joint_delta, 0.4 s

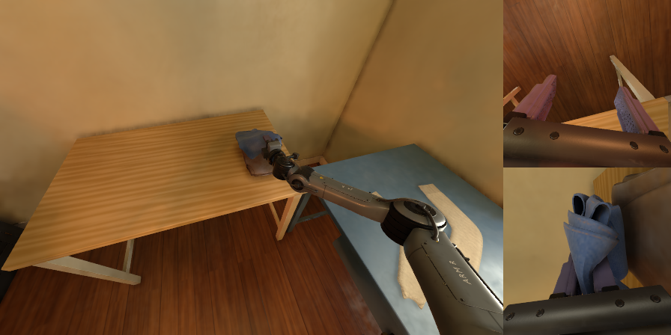R joints 68 36 -86 78 12 -39 -11, 796 -204 942, 98 3 -18, -18 0 -98, 19. L joints 17 122 -28 115 -68 24 81, 300 565 973, 0 0 -100, 43 90 0, 84. Torso joints 402. Base. Head -12 50. Camera 235 -16 1451, 63 -13 -77, -21 -98 0

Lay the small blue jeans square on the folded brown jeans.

R479518501519488499506495 B500500500
